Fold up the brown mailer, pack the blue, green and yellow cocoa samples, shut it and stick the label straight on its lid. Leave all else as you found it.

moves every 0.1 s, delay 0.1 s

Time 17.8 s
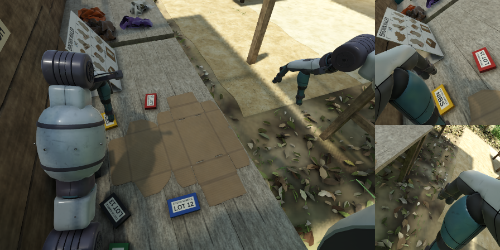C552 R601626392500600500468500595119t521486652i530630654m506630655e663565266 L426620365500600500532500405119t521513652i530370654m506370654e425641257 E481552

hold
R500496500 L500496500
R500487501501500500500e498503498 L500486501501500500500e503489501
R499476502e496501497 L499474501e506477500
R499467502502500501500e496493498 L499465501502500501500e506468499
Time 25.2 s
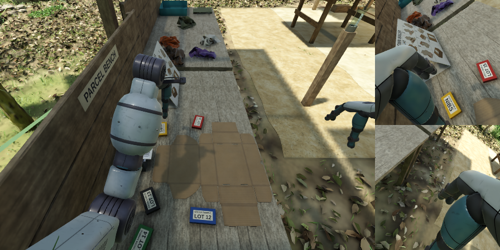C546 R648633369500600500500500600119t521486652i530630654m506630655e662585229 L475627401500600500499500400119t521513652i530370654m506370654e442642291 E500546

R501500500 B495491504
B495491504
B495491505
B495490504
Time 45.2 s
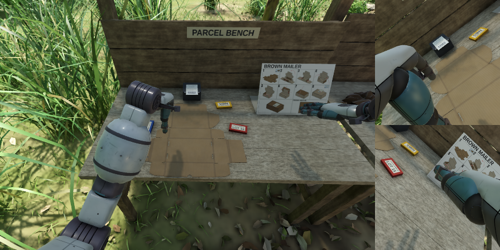C546 R630639372505600502479499598034t573628591i537675623m506689626e659592235 L477640386504599510481511402066t522501654i522384655m508445593e423651272 E500546

R438520512501479497500 L507544447510518495500t500490499i500511495
R438520512501479497500 L506545447510518495500t500491496i501511490
R438520512501479497500 L506544447510519496500t501491490i502510485
R438520512502479497500 L505543450509518496500t501490485i502509485
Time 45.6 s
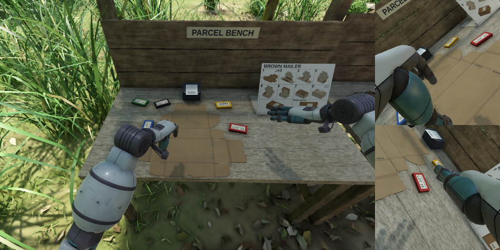C546 R602648378509599507448499585034t573628592i538676621m506689626e649606249 L481659363515596522456527414043t522487652i523401648m508445593e404657236 E500546

R438520512502480497500 L506542452508517495500t502491483i502509490
R438521512501480497500 L505536459507515495500t501493488i501510495
R439520512501479496500 L503528467506512496500t501493494i501503499
R438520512502479496500 L502518480504508498500t500491499i500503500
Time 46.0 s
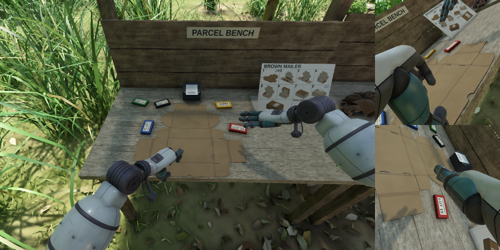C546 R577656383511599511426501567034t573628592i538676621m506689626e637615262 L483674345525592529440538430026t524476634i525413635m508445593e389652219 E500546

R439521512502479497500 L501510491t500500502i500502500
R438521512501480497500 Lt500495500i501509497m501500497
R439520512501480497500 Lt500503499i500502500m501500500
R438520511501479497500 Lt500499499
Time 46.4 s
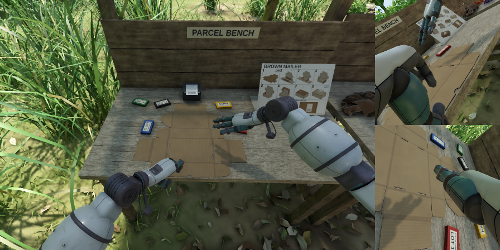C546 R552665389513598517410504543034t573628591i538676621m506689626e623621276 L484677342527591530437541434019t524471634i526418634m509445592e386650217 E500546

R439520511502479497500 Lt500498499i499498501m500500502
R447523510502482497500 Lt501492498i501506498m500500498
R461529507501487498500 Lt500499500i500499500m499500500
R478532504500493499500 Lt500499500i500499500
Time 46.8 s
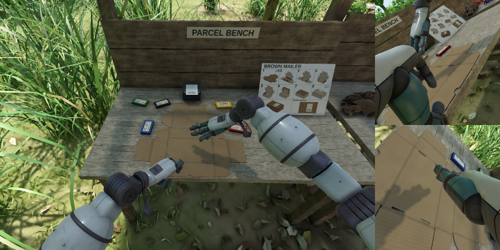C546 R530674393512597522402509518034t573628591i538676621m506689626e609625287 L484677342528591530437540434014t524467632i526420634m509445592e386650217 E500546

R491531501500497500500 Li499496501
R499522500
R501511499
R500502500
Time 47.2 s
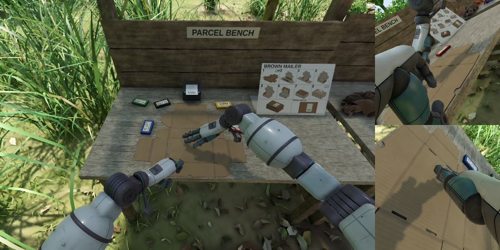C546 R526684394512597522401509513034t573628591i538676621m506689626e605627287 L484677342528591529437540434016t524467633i526416635m508446593e386650217 E500546

hold
hold
hold
R500502500
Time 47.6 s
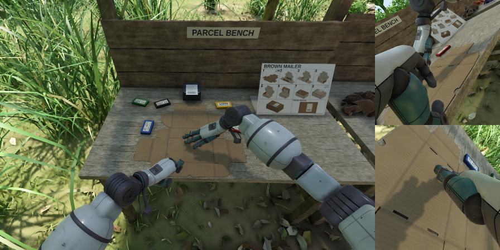C546 R526685394512597523401509513034t573628591i538676621m506689626e605627287 L484677342528591530437541434016t524467633i526416635m508446593e386650217 E500546

R500505500
R500507500
R500506500
R500506500
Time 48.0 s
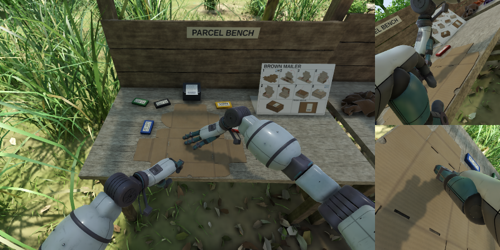C546 R526686394512597523401509513034t573628591i538676621m506689626e605628287 L484677342528591529437540434016t524467633i526416635m508446593e386650217 E500546

R500506500
R500506500
R500506500
R500506500
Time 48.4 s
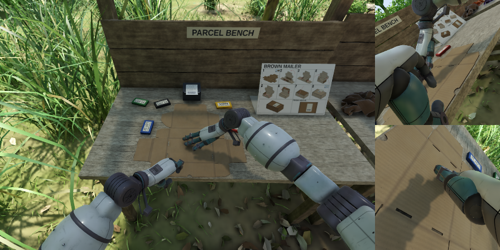C546 R526689394512597522401509513034t573628591i538676621m506689626e604629287 L484677342528591530437541434016t524467633i526416635m508446593e386650218 E500546

R500506500
R501505500
R501506500
R500506500
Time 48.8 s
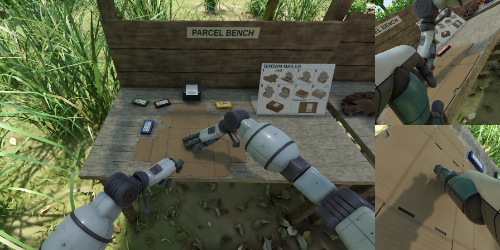C546 R526691394512597522401509513034t573628591i538676621m506689626e603629286 L484677342528591530437541434016t524467633i526416635m508446593e386650218 E500546

R500506500
R500506500
R500506500500499500500i500501498
R500507500i500501498
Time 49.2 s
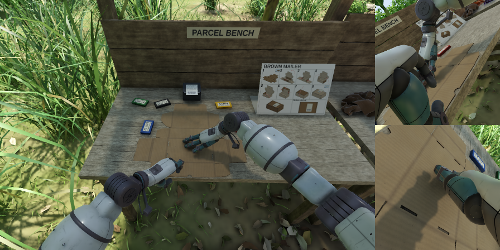C546 R526693394511597523401508513035t573628591i538677620m506690626e603630286 L484677342528591530437541434016t524467633i526416635m508446593e386650218 E500546

R500499500500500499500
hold
Ri501502497
Ri501502496
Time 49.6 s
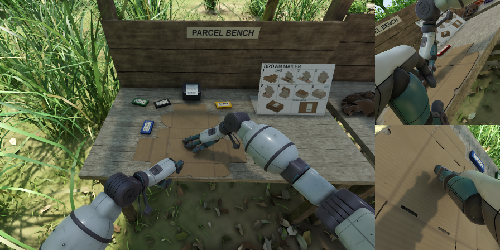C546 R526693394511597523401508513034t573628591i537676622m506690626e603630286 L484677342528591530437540434016t524467633i526416635m508446593e386650217 E500546

Ri501502496
Ri501502495
R500502500
R500506500i501503494
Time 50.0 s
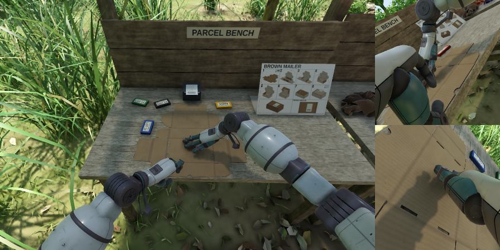C546 R526693394511597523401508513035t573628591i537677619m506690626e603630286 L484677342528591530437540434016t524467633i526416635m508446593e386650218 E500546

R500507499i501501497
R500507496i500500501
R500505493i500497505
R499504488i500499503
